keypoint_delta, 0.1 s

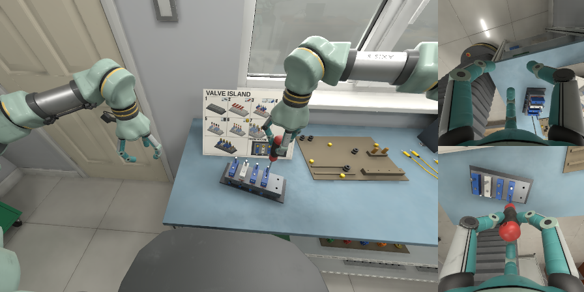R 182 369 363, 0 100 1, 77 1 -64, 25, tips 0 -21 145, 17 9 145, -19 10 146. L -241 413 371, -1 100 0, -19 0 98, 62, tips 0 39 147, 34 -19 146, -34 -20 146. Base. Head 5 46. Camera 1393, 0 72 69, 100 0 0

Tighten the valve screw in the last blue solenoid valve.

R500500503504500472494499525t498520490i488492494m522479483 L500500500499500504501500495t500500500i500500500m499500500 B500500500
